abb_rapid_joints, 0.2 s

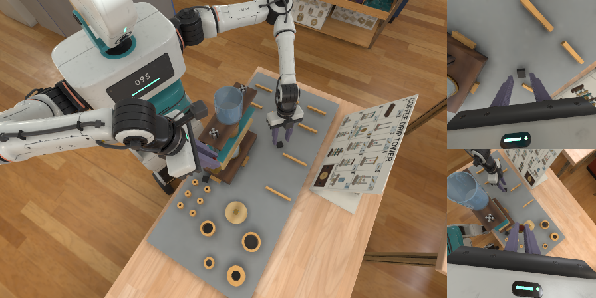R joints 137 21 -111 87 135 -68 -7, 473 3 427, 17 36 -92, 91 -42 0, 14. L joints 92 69 -114 106 -99 57 15, 461 348 65, 19 -8 -98, 41 91 0, 46. Torso joints 388. Base. Camera 668 -91 970, -34 22 -91, 64 77 -5
T_ROB_R: MoveAbsJ [136.6,21.4,-111.5,87.4,135.4,-68.0,-7.3], vmax, fine, tool0;
T_ROB_R: g_MoveTo 14.5;
T_ROB_L: MoveAbsJ [92.4,68.7,-114.3,105.5,-98.5,57.2,15.0], vmax, fine, tool0;
T_ROB_L: g_MoveTo 46.2;
Set_torso [388.2];
Set_base [0.0,0.0,0.0];

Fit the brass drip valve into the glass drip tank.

T_ROB_R: MoveAbsJ [140.0,17.6,-108.4,83.8,138.6,-71.8,-4.7], vmax, fine, tool0;
T_ROB_R: g_MoveTo 0.0;
T_ROB_L: MoveAbsJ [92.4,68.7,-114.3,105.5,-98.6,57.1,15.0], vmax, fine, tool0;
Set_torso [389.0];
